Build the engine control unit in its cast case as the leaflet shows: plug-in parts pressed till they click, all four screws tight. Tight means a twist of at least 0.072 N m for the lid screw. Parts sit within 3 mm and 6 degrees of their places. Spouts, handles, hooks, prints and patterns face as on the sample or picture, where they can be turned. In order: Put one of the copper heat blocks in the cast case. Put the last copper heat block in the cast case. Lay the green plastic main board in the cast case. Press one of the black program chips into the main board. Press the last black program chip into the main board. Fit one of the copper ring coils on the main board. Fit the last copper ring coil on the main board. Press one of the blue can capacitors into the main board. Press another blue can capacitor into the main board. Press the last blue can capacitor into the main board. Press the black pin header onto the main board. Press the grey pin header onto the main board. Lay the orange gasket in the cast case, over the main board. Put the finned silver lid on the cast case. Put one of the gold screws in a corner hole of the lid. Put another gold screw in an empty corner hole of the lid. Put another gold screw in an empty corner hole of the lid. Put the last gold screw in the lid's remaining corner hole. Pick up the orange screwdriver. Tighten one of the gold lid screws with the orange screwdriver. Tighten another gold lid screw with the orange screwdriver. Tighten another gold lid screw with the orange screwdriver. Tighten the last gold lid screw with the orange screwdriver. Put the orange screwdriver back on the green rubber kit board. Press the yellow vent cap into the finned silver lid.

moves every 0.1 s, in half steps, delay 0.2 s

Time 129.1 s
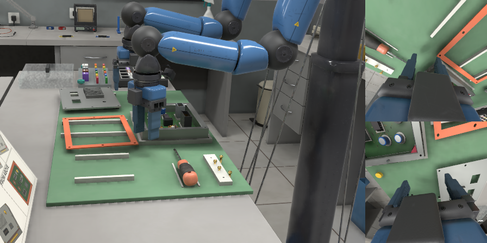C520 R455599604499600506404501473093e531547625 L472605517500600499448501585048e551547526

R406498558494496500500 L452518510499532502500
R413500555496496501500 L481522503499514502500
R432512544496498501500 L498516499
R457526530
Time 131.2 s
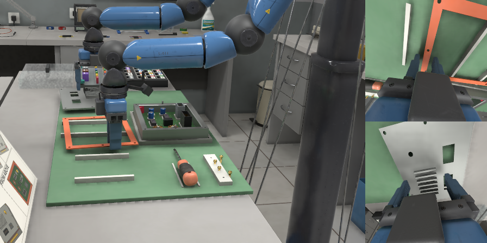C520 R428607620500600501405500470093e507535629 L460615519500600500471500596020e538541526

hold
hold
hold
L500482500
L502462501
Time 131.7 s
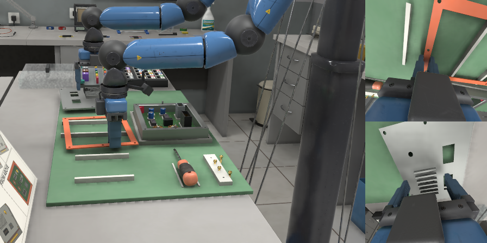C520 R428607620500600501405500470093e507535629 L460615519500600500471500596015e538541526

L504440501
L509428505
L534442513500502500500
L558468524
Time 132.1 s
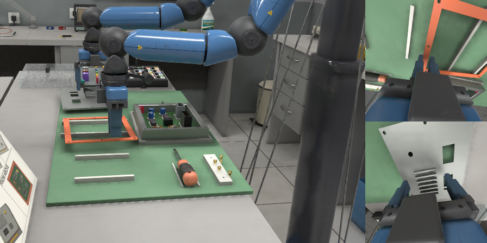C520 R428607620500600501405500470093e507535629 L461603519500600500471500596005e541542526

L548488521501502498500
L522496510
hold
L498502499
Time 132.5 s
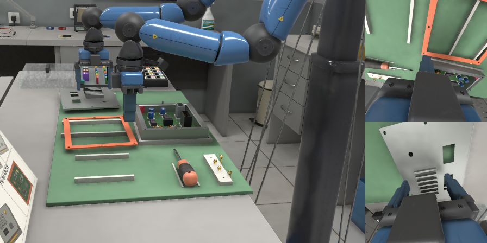C520 R428607620500600501405500470093e507535629 L470598523500600500473500596000e549546528

L498500501500502500528
L499500510500514500500
L499502520500530500500
L496506532500552500500
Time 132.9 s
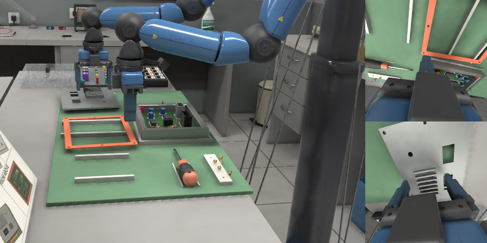C520 R428607620500600501405500470093e507535629 L469599525500600500480500598000e549546528

L493510544500572500500
L490512553500584500500
L489512557500590500500
L489512557502592501500
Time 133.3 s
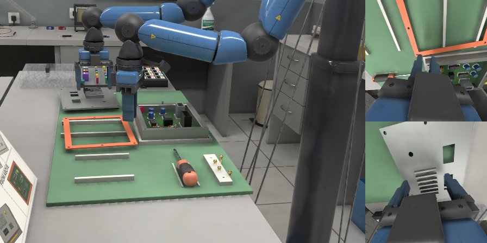C520 R428607620500600501405500470093e507535629 L468601533500600500527500596028e547545531

L489510555502590501500
L490510553500586500500
L491510549500578500500
L494508538500560500500
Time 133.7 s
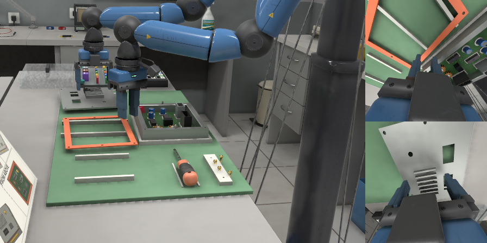C520 R428607620500600501405500470093e507535629 L465604547500600500586500551028e544544535

L496504524502540501500
L499502510502520501500
hold
hold
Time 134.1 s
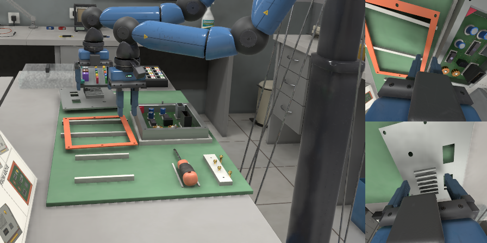C520 R428607620500600501405500470093e507535629 L464605551500600500596500527028e543543537

L500498500500500500500
hold
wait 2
L500500500500500500493
hold
